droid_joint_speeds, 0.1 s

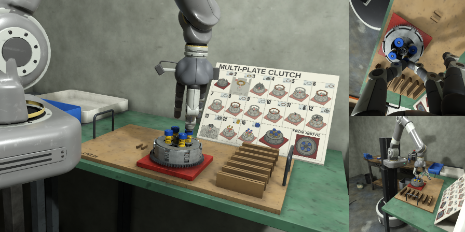R joints -8 19 -5 118 -10 50 -61, 521 29 131, 0 0 -100, 65 76 0, 0, tips 0 -12 176, 30 98 175, 0 9 179, -30 102 173. Torso joints 782. Camera -69 -545 360, 66 71 -25, 74 -66 7

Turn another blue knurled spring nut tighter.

[-0.34, 0.02, -0.40, 0.00, 0.20, 0.01, 1.89, 1.00, 0.000, 0.000, 0.000, 0.000, -0.010, -0.002, 0.000, 0.000, 0.000, 0.000, 0.000, 0.000, 0.000]
